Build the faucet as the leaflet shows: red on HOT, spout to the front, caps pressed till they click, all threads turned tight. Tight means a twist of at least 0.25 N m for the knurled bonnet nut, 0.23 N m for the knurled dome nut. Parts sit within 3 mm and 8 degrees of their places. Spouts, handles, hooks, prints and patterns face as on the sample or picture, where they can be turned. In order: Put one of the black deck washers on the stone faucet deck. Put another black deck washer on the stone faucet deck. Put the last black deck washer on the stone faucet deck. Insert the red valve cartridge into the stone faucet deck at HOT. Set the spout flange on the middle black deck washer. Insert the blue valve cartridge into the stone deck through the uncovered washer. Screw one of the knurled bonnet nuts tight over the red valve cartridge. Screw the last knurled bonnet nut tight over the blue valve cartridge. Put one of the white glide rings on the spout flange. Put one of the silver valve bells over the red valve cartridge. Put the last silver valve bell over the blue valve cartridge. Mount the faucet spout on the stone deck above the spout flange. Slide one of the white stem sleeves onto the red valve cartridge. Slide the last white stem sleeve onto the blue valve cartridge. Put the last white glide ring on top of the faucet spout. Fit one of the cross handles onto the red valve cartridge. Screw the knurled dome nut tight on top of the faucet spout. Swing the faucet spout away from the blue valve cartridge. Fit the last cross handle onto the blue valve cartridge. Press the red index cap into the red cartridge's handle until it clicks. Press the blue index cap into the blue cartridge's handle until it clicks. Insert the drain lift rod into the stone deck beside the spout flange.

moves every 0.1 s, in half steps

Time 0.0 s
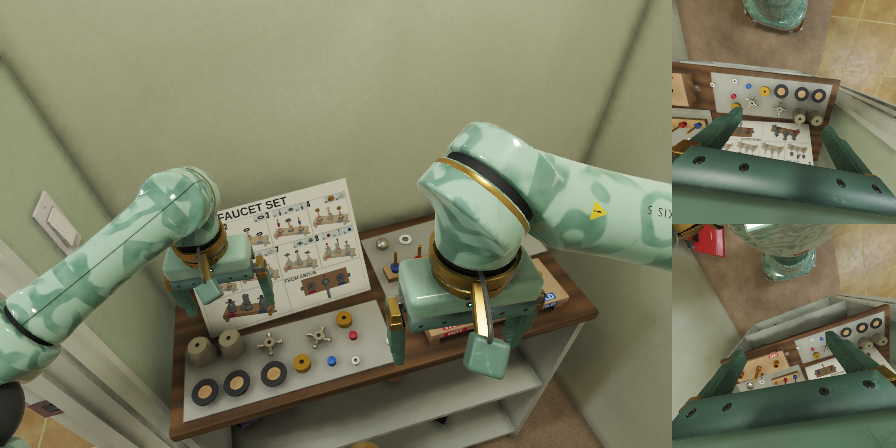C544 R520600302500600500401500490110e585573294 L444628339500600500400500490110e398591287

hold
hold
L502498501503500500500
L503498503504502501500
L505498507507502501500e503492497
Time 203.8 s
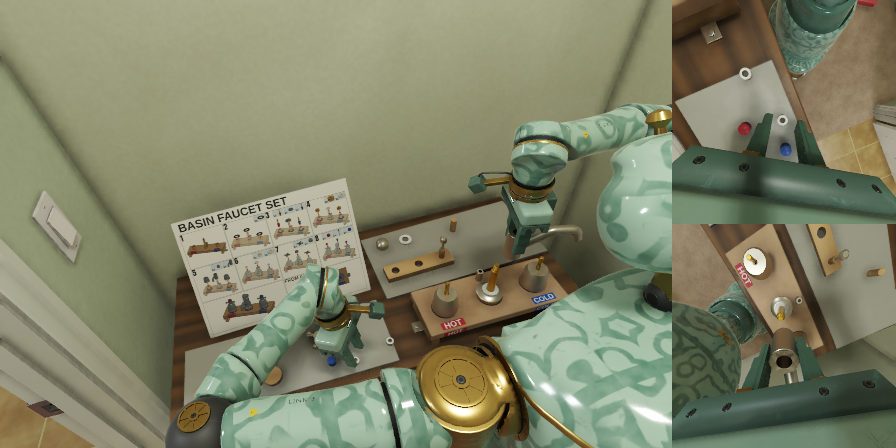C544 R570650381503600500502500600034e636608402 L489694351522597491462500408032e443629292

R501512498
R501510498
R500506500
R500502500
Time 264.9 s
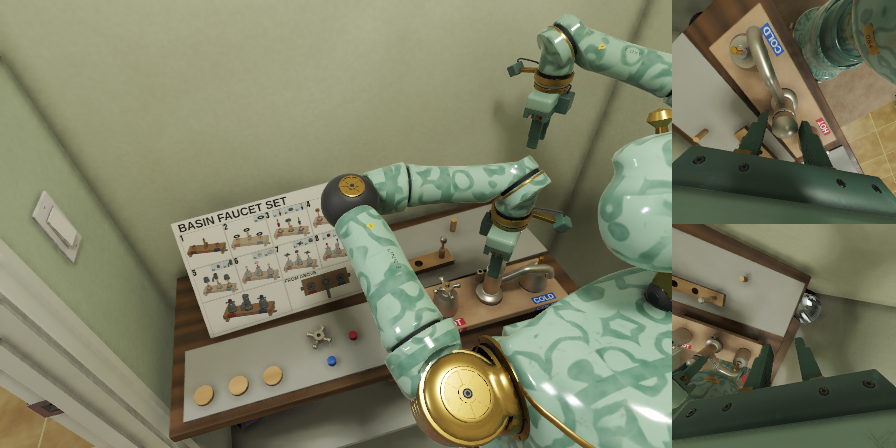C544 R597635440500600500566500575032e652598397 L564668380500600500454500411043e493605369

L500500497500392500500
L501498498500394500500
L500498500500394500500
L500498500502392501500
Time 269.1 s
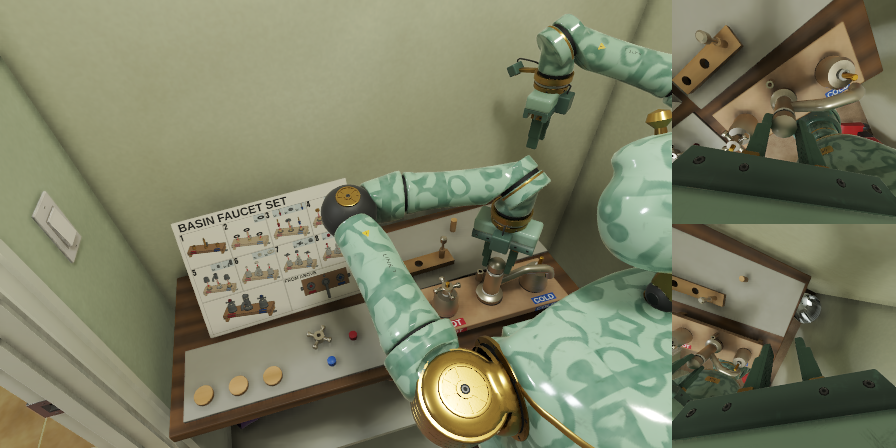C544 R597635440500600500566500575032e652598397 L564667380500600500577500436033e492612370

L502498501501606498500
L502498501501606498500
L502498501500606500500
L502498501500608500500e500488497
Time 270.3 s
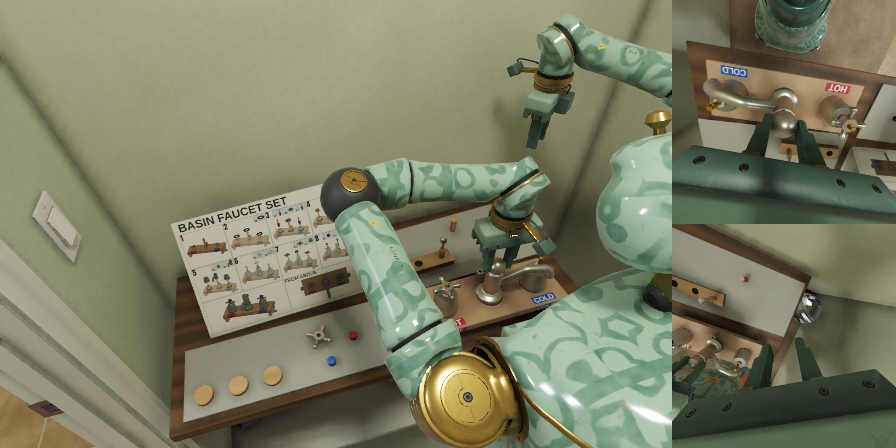C544 R597635440500600500566500575032e652599397 L564668380500600500401500485033e493601368

L502498501500606500500
L502498501500600500500
L502498501500562500500
L502498501500524500500
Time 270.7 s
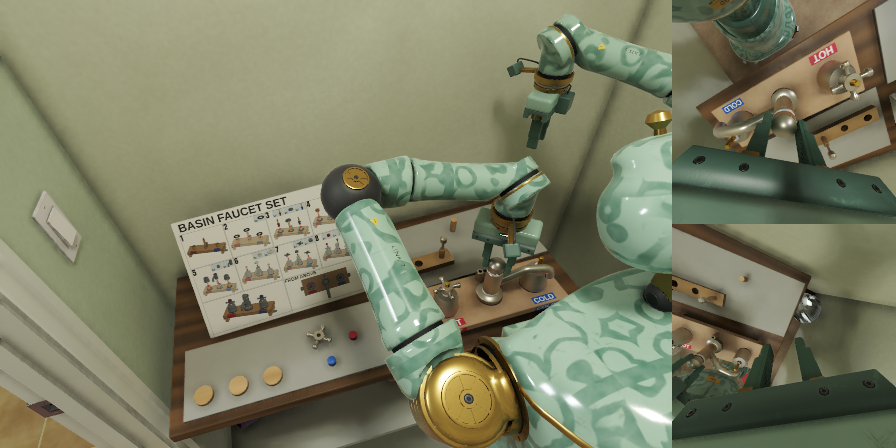C544 R597635440500600500566500575032e652599397 L564668380500600500413500550033e494599367

hold
hold
L502498501500498500511
hold
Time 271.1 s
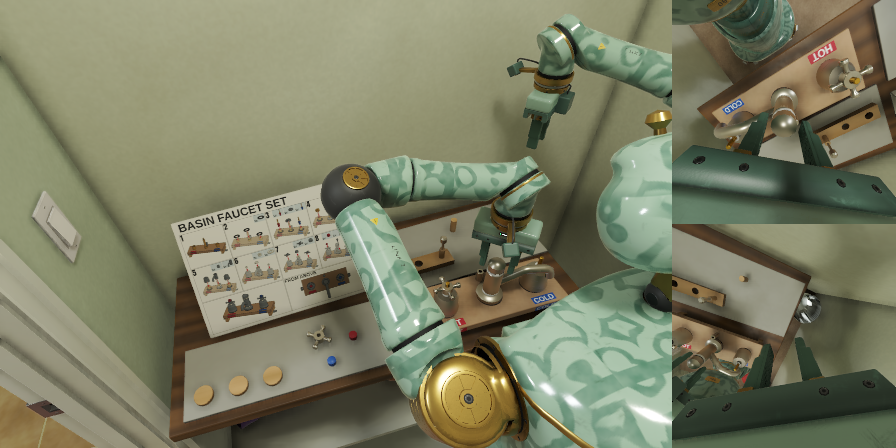C544 R597635440500600500566500575032e652599397 L564668380500600500414500550044e494599367

L501498498
hold
L500498497500492500500
L498500499500456500500
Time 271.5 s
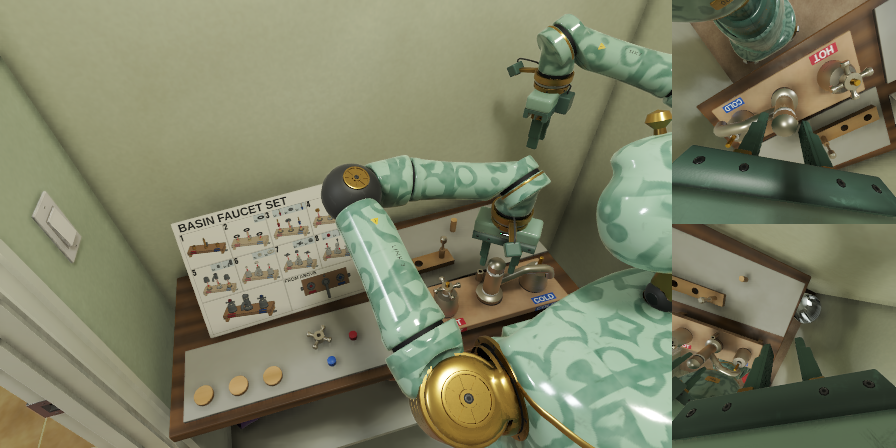C544 R597635440500600500566500575032e652599397 L564667380500600500410500544044e494599367

L500500500500416500500
L501500498500398500500
L500498497500394500500
L500498497500394500500e495518506
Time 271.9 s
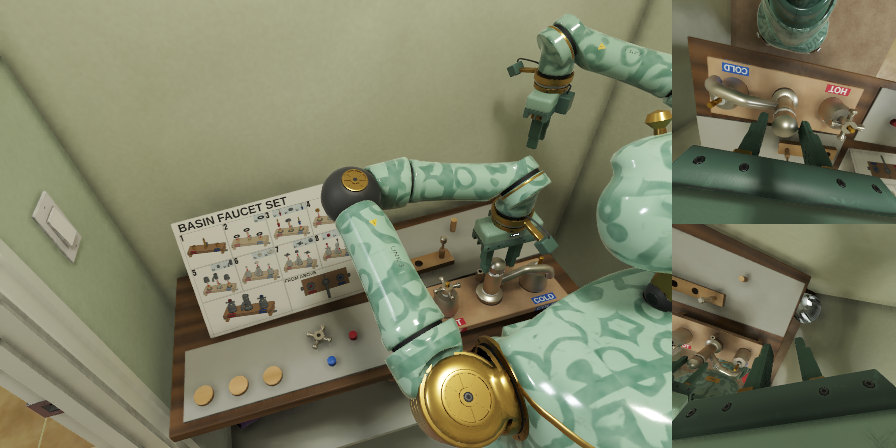C544 R597635440500600500566500575032e652599397 L564667380500600500402500481044e493601367

L500500500500392500500
L500500500500392500500
L500500500500392500500
L500500497500394500500
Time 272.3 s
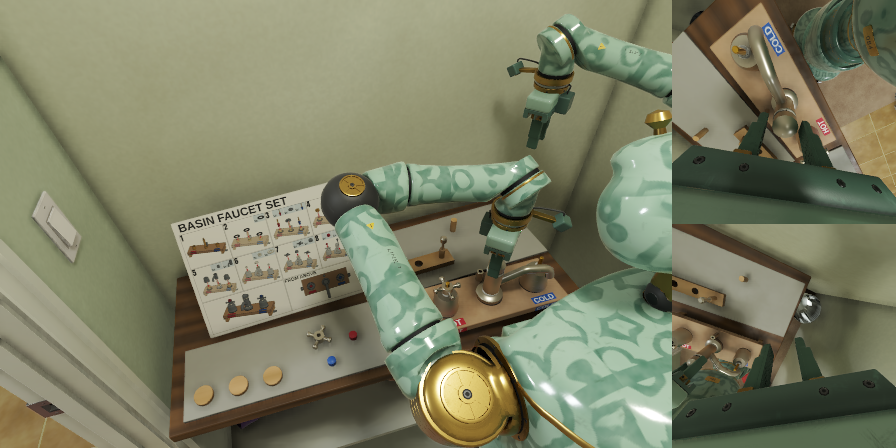C544 R597635440500600500566500575032e652599397 L564667380500600500446500416044e493604369

L500500497500394500500
L501498498501394498500
L500498500500394500500
L500500500500394500500
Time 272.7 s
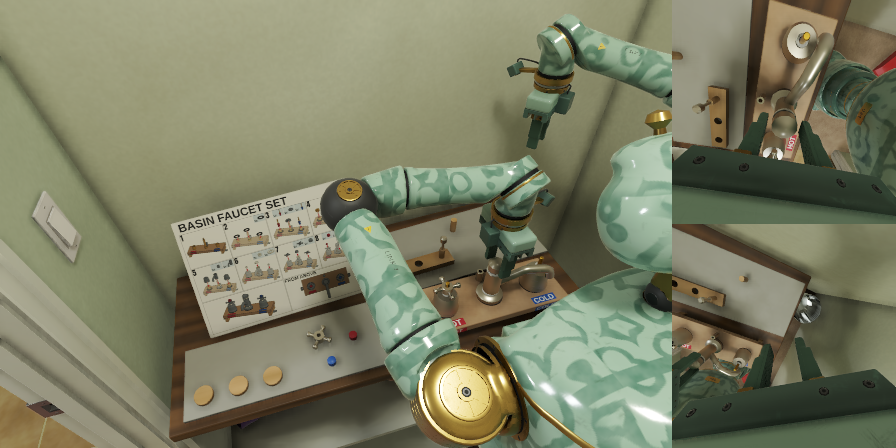C544 R597635440500600500566500575032e652599397 L564667380500600500522500403044e492608369

L501500498500394500500
L500500497500392500500e500526506
L500500497500392500500
L498500499500394500500
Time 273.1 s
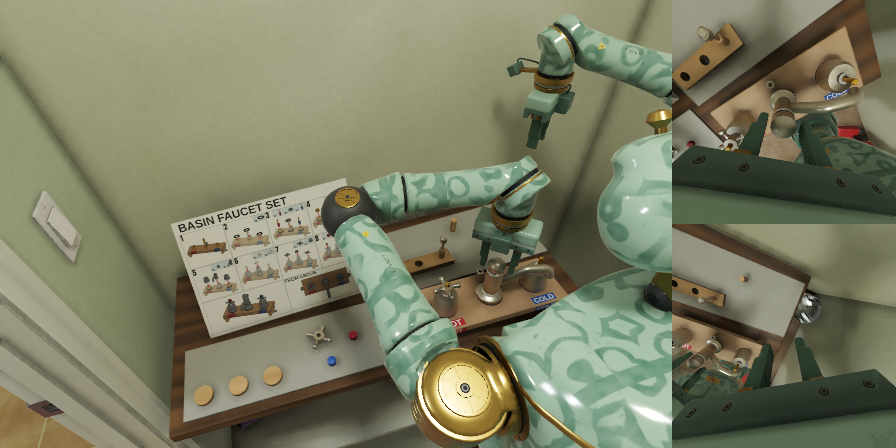C544 R597635440500600500566500575032e652598397 L564667380500600500590500457044e492613370

L500498500500394500500
L500500500500394500500
L501500498499394502500
L500500497499394502500
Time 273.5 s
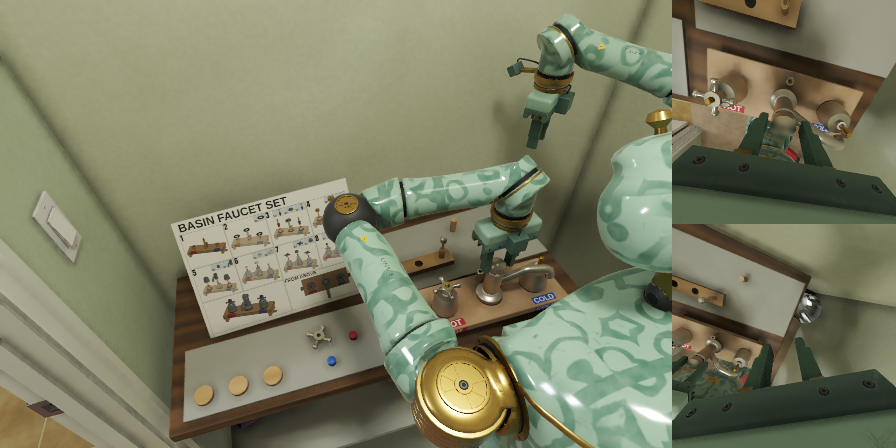C544 R597635440500600500566500575032e652598397 L564668380500600500597500525044e492617371

L500498497502394501500
L500500497502394501500e502530504
L501500498500394500500
L500500500500394500500
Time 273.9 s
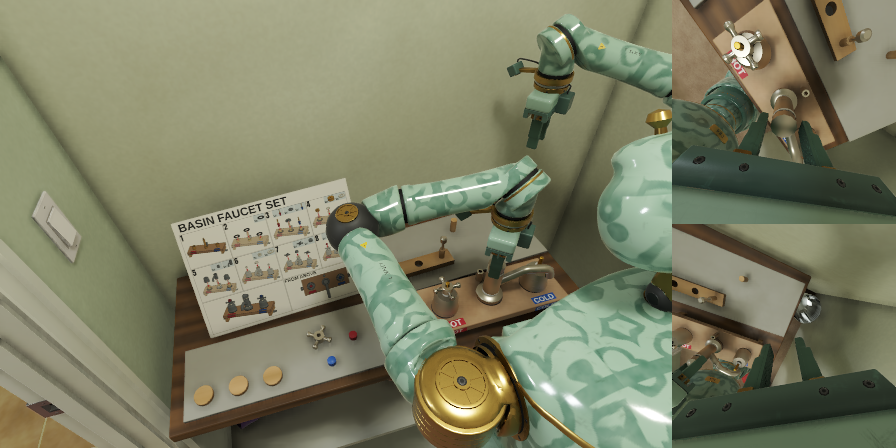C544 R597635440500600500566500575032e652598397 L564667380500600500540500591044e493623372

L500500500500392500500
L500500497500394500500
L500498497500402500500
L500498500500438500500
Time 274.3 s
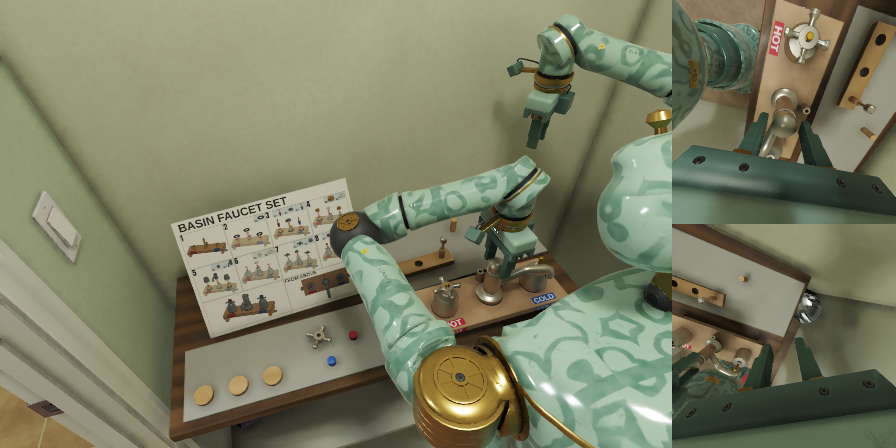C544 R597635440500600500566500575032e652598397 L564667380500600500468500595044e493629373

L500500500
hold
L501500498500500500476
hold
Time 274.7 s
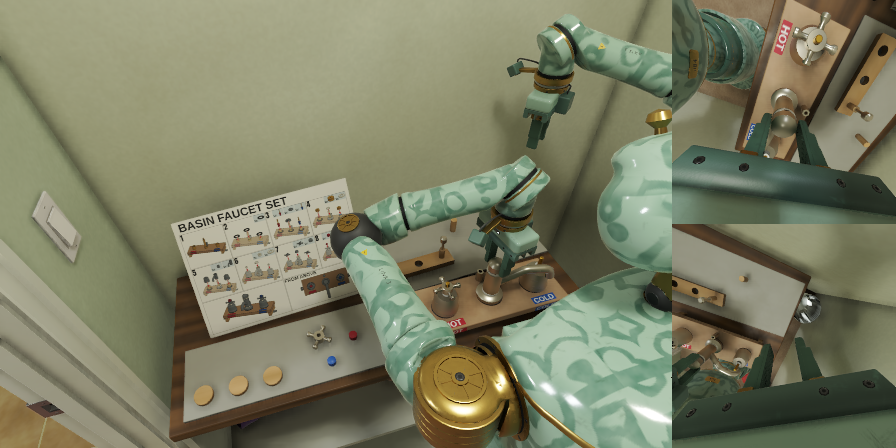C544 R597635440500600500566500575032e652598397 L564667380500600500464500593033e494630373

hold
hold
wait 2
L500498500500546500500
L500498500500590500500
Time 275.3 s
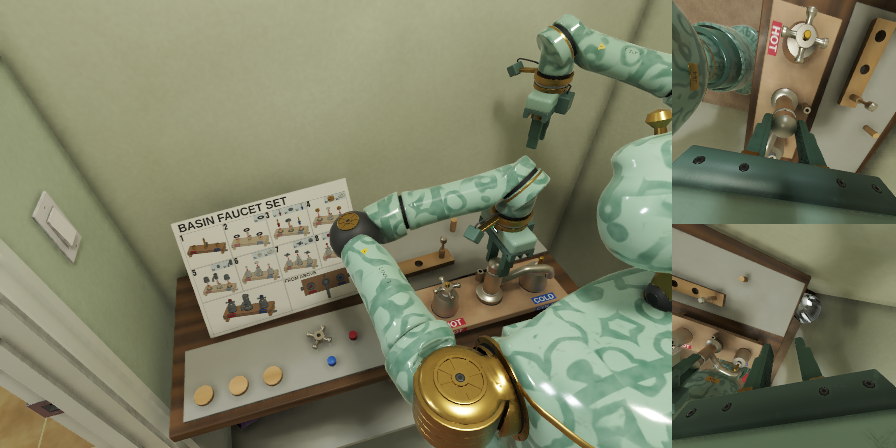C544 R597635440500600500566500575032e652598397 L564668380500600500486500599033e493629373

L500498500500606500500e496476499
L500498500500606500500
L500498500500608500500
L500498500500606500500
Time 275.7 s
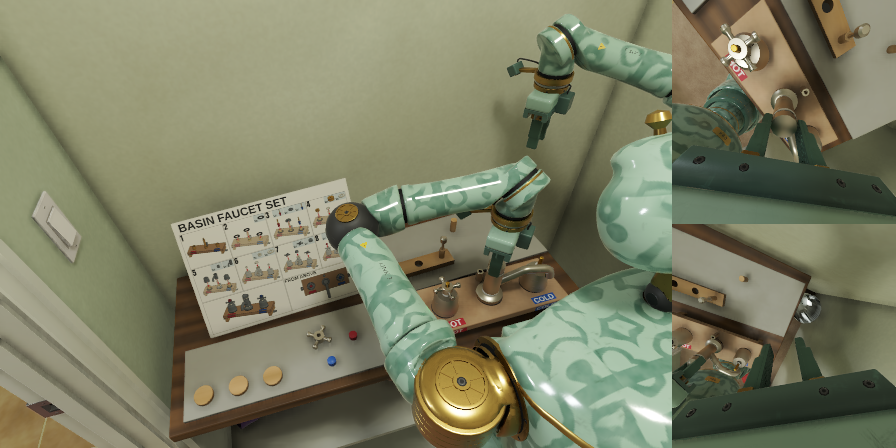C544 R597635440500600500566500575032e652599397 L564668380500600500562500579033e492623372

L500498500500606500500
L500498500500608500500
L500498500500606500500
L502498501500606500500
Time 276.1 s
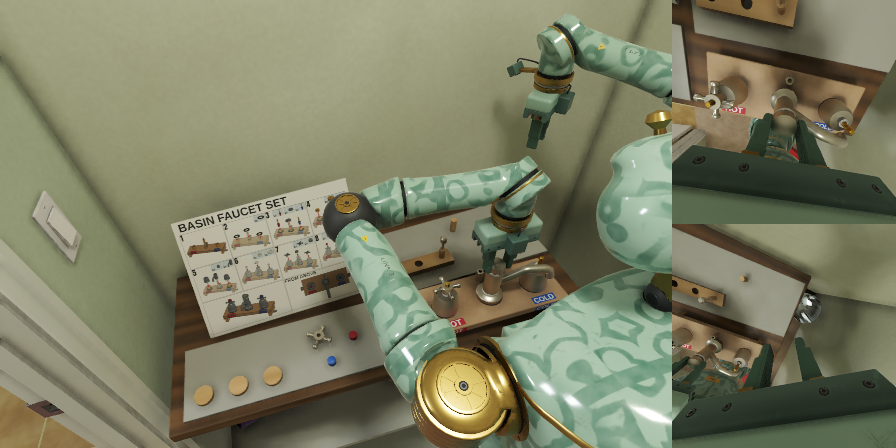C544 R597635440500600500566500575032e652599397 L564668380500600499599500511033e492617371

L502498501501608498500
L502498501501608498500
L502498501501608498500
L502498501501608498500
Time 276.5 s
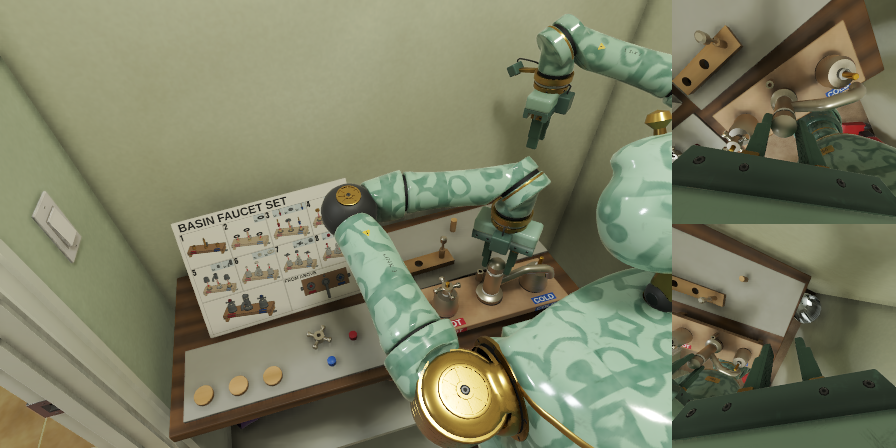C544 R597635440500600500566500575032e652599397 L564668380499600500583500444033e492611370

L502498501501606498500
L502498501501606498500
L502498501501608498500e500492497
L503498500500608500500
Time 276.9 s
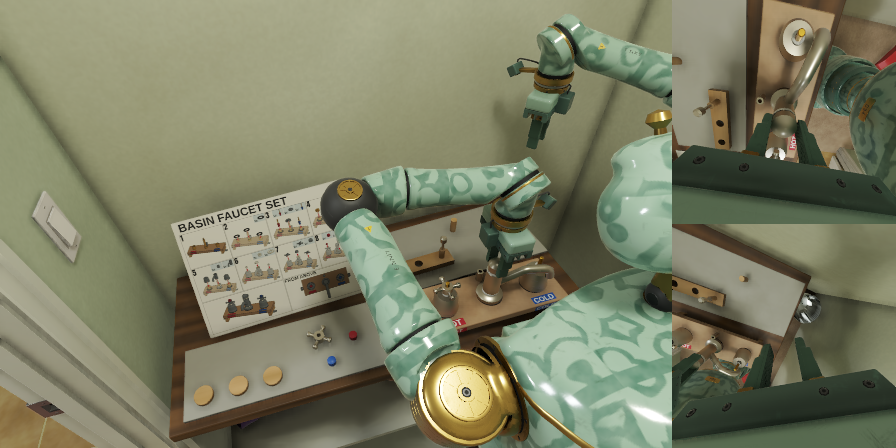C544 R597635440500600500566500575032e652598397 L563668380499600500507500400033e492607369

L503498500500606500500
L503498500500606500500
L503498500500608500500
L503498500500608500500
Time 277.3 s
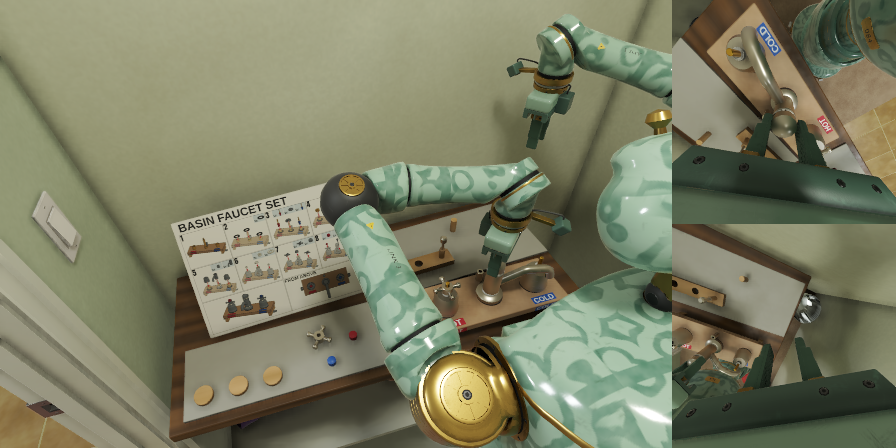C544 R597635440500600500566500575032e652598397 L563668380500600500441500419033e493604368

L503498500500608500500
L503498500500608500500
L503498500500608500500
L503498500500606500500
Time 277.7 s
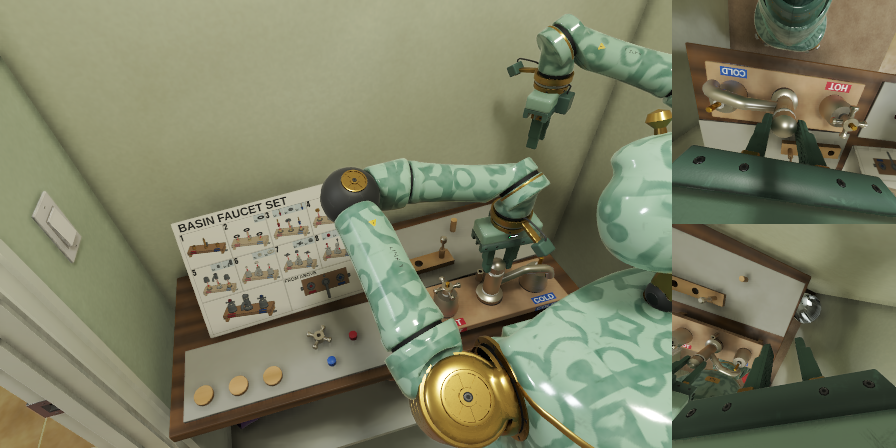C544 R597635440500600500566500575032e652598397 L564668380500600500401500487033e493601368

L503498500500606500500
L501498498500600500500
L501498498500564500500
L501498498500524500500
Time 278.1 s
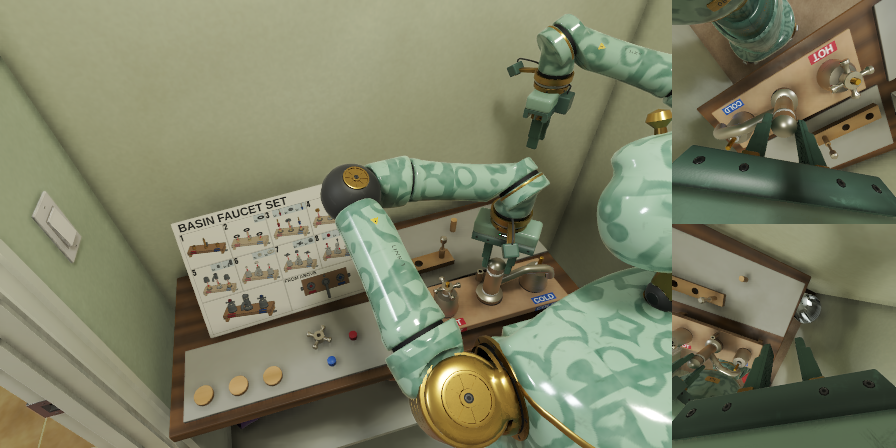C544 R597635440500600500566500575032e652598397 L564668380500600500414500552033e494599367

hold
hold
L501498498500500500510
hold
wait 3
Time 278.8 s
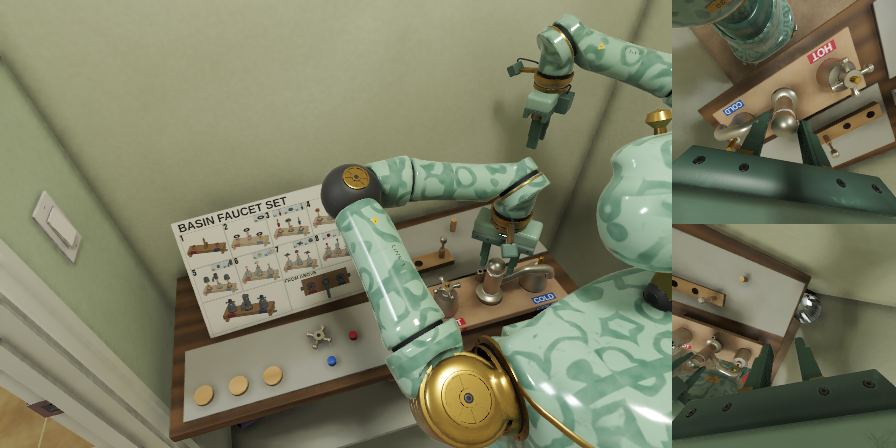C544 R597635440500600500566500575032e652598397 L564668380500600500415500552043e494599367

L500498500
L500498500500492500500
L500498500500454500500
L500500497500416500500
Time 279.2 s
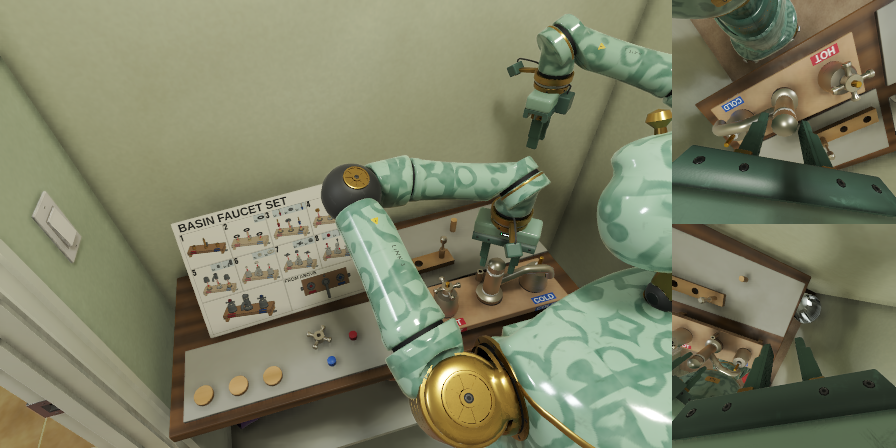C544 R597635440500600500566500575032e652598397 L564668380500600500408500539043e494599367

L500500497500398500500
L500500500500394500500
L500500500500392500500
L501500498500394500500e496518507
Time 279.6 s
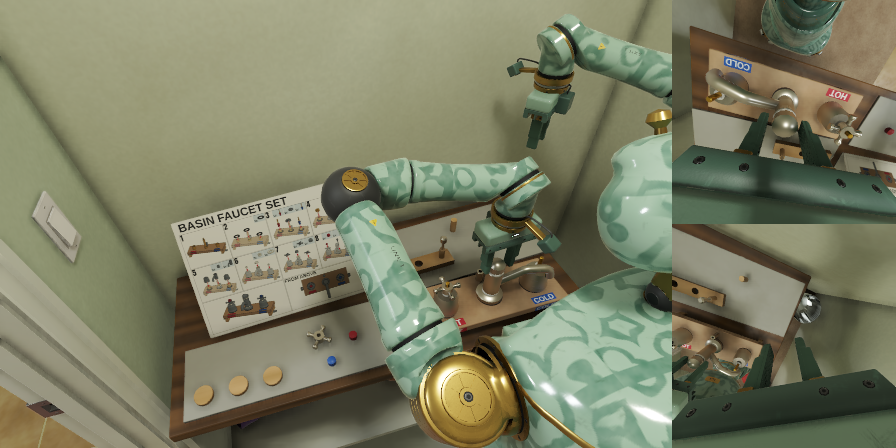C544 R597635440500600500566500575032e652598397 L564668380500600500404500472043e493601368

L500498497500394500500
L498498499500392500500
L500498500500392500500
L501500498500392500500
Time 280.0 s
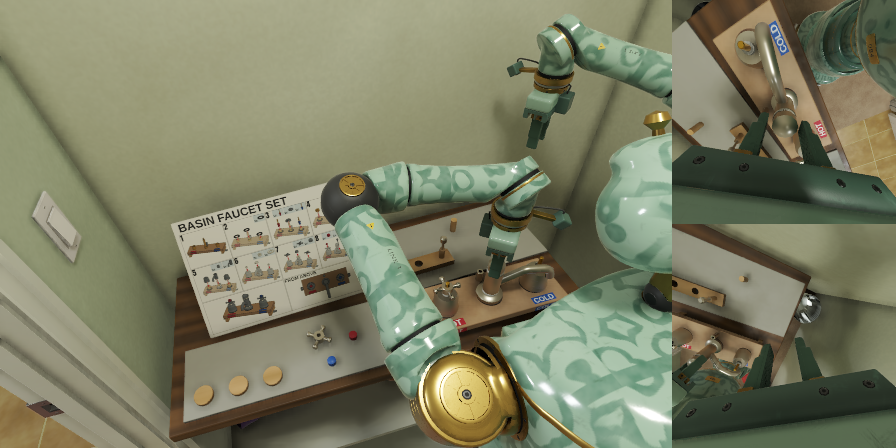C544 R597635440500600500566500575032e652599398 L564668380500600500462500407043e493605369

L501500498500394500500
L500500500501394498500
L498500499500394500500
L500500497500394500500e500524506
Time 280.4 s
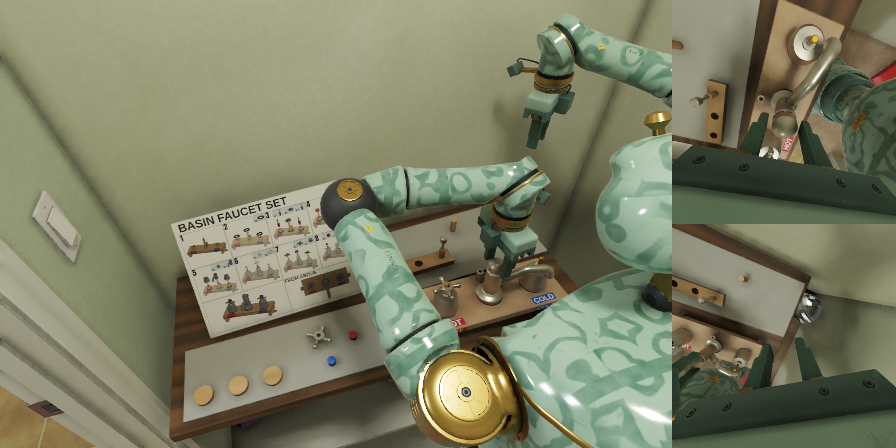C544 R597635440500600500566500575032e652599398 L564668380500600500540500408043e492608369

L501500498500394500500
L498500499500392500500
L498500499500392500500
L500498500500394500500
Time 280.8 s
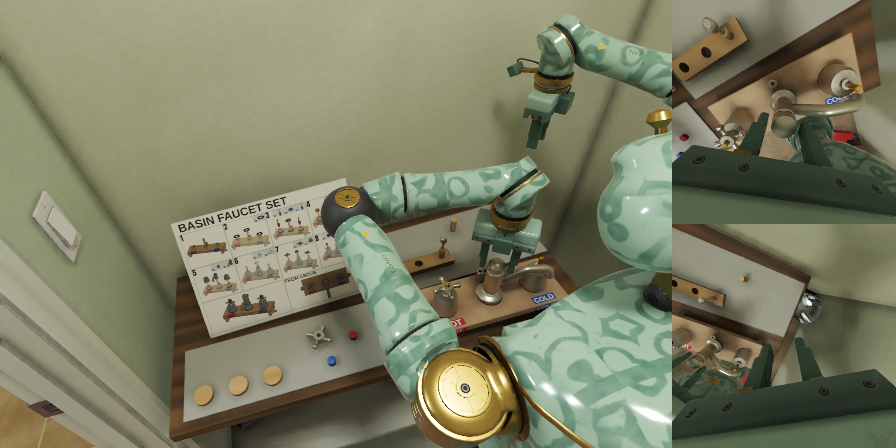C544 R597635440500600500566500575032e652598397 L564668380500600500594500465043e492613370

L501498498500394500500
L500500497500394500500
L500500497499394502500
L500500500499392502500e503530505
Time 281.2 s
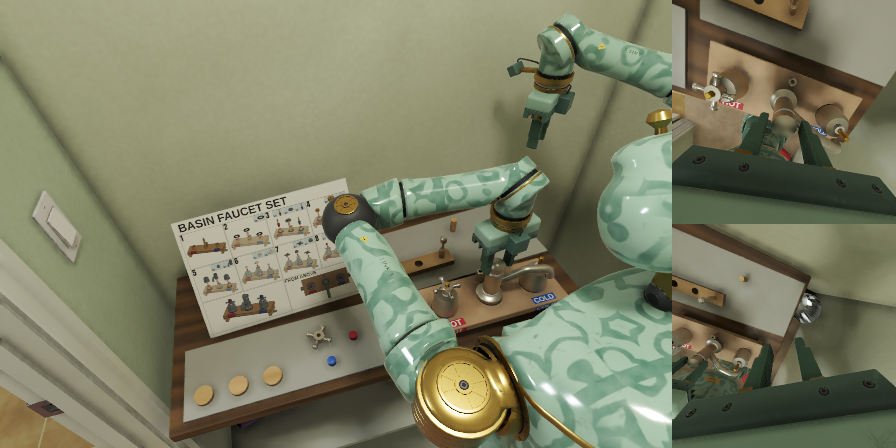C544 R597635440500600500566500575032e652598397 L564668380500600500590500543043e492618371

L501500498500392500500
L501500498502394501500
L500500497502394501500
L500500497500394500500
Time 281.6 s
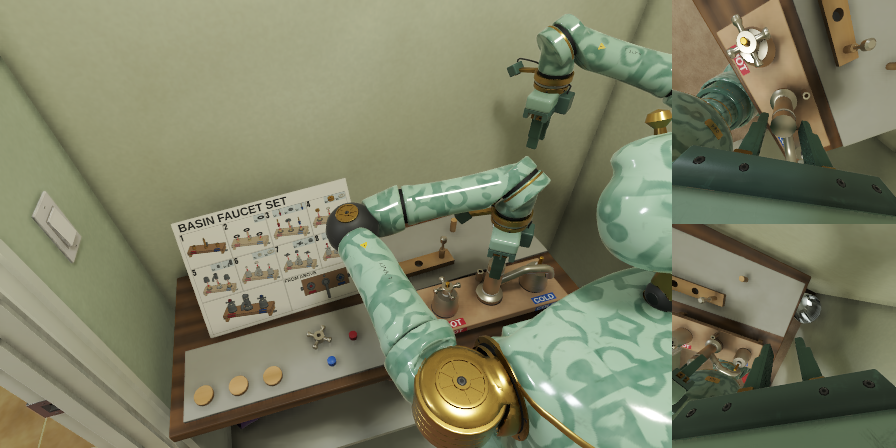C544 R597635440500600500566500575032e652598397 L564668380500600500532500595043e493624372

L501498498500394500500
L500498500500400500500
L500500500500436500500
hold
